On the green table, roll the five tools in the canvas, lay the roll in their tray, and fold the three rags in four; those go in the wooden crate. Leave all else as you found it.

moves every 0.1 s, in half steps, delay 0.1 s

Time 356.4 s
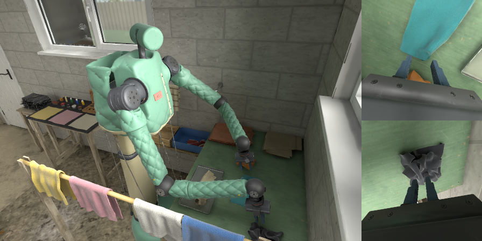C532 R586768421519597485590476464019e461751471 L592774517517598494403518517046e562716643

L481504453496464505500
L483504453496464505500e491526440
L483502453498466506500e499514441
L482506451497464507500e496516439
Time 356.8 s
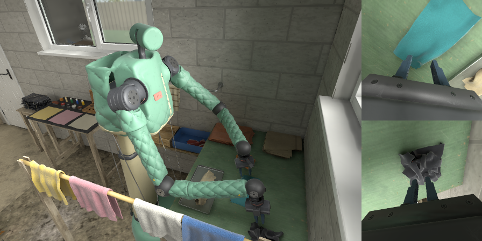C532 R586767421520597485590476464019e461751471 L588776507514599496401514492046e559721632

L483506453495464507500
L482506455496466505500
L482506455498464506500
L481510453500462504500
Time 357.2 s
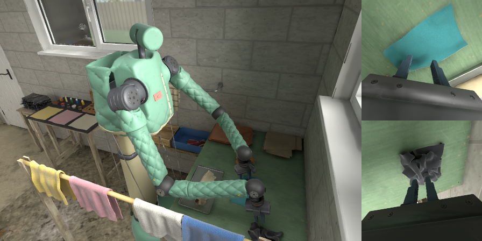C532 R586768421520597485590476464019e461751471 L585777497511599496406509466046e556726622

L481512453501462503500
L481512448501462503500
L481516448501462503500
L480520450501462503500
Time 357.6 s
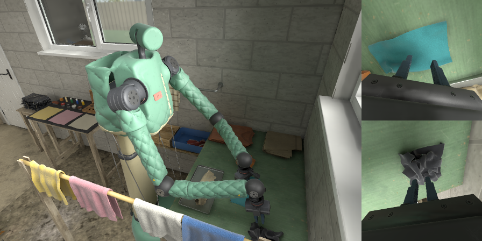C532 R586768421520597485590476464019e461751471 L582780488508600499417506444046e551730612

L480522455501462503500
L482522460502462501500
L486522466502462501500
L490522474501462503500
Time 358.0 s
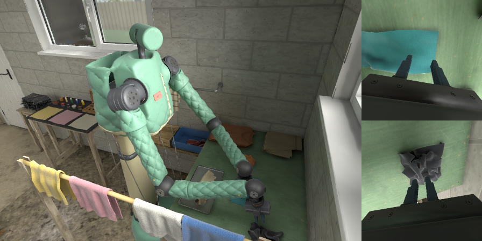C532 R586768421520597485590476464019e461751471 L578786477506600503438506422046e543736596

L490522483501468503500
L493520491502482501500
L497520497
L497518497500500500500
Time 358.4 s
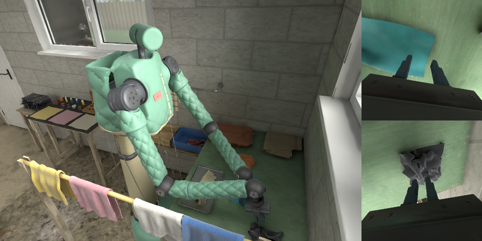C532 R586768421520597485590476464019e461751471 L576791473504600506454507412046e538738591

L496520498e504494486
L496520498500500500500
L499522502502500501500
L497522501
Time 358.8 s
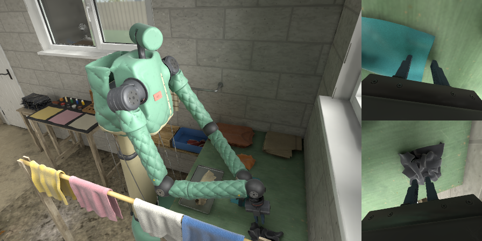C532 R586768421520597485590476464019e461750471 L576796472503600506454507412046e538738590

L499518502
L499508502
hold
hold
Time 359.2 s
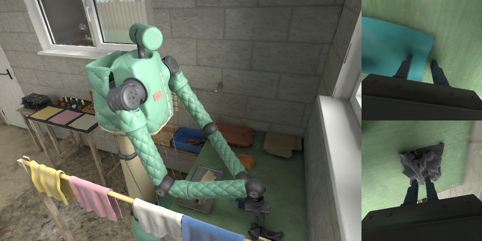C532 R585767421520597485590476464019e461750471 L576798472503600506453507412045e538738590

L499506502503500499497
hold
L500506504503500499497
L500506504502500501497
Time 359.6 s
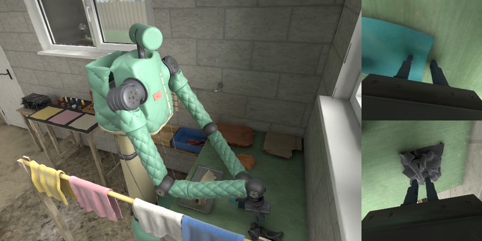C532 R586768421520597485590476464019e461750471 L576798472503600506453507412042e538738589

hold
L502506505501500498497
hold
L501506507503498499497
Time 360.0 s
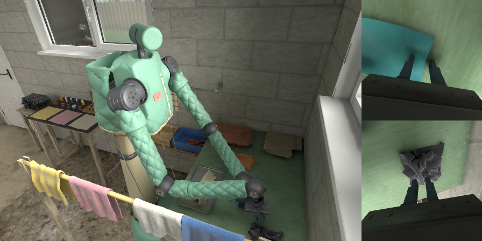C532 R586768421520597485590476464019e461750471 L576798471503600506453506412036e538738589

hold
L501506507503500499497
hold
L501506507503500499497
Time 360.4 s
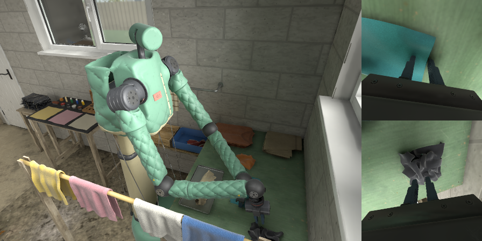C532 R586768421520597485590476464019e461750471 L576798471502600506453506412031e538738589

hold
L501504507503498499497
hold
L501504507503500499497
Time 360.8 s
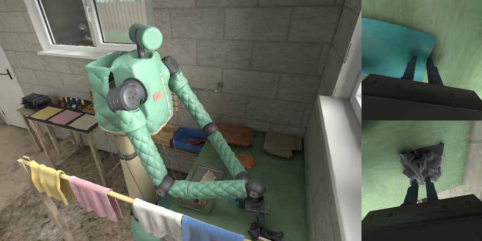C532 R586768421520597485590476464019e461750471 L576798471503600506453507412026e538738589

hold
L501504507500500500497
hold
L501504507501498498497
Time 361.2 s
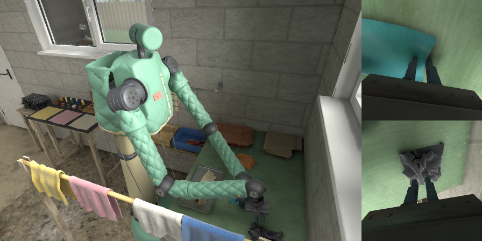C532 R586768421520597485590476464019e461750471 L576798471503600506453506412022e538738589

hold
L498504506502500501497
hold
L498504504500500500497
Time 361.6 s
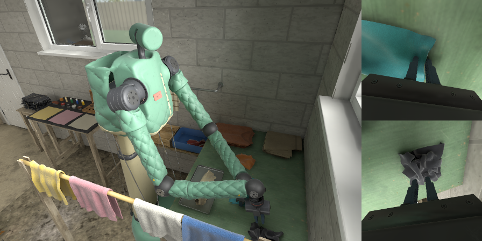C532 R586768421520597485590476464019e461750471 L576798472503600507454507412018e538738589

hold
L499504506500500500497
hold
L498506504500500500497
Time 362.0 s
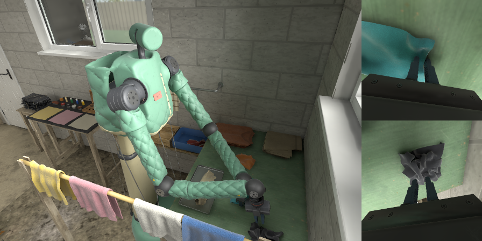C532 R586768421520597485590476464019e461750471 L576798472503600507453507412014e538738589

hold
L498504504500500500497
hold
L498506504499500502497
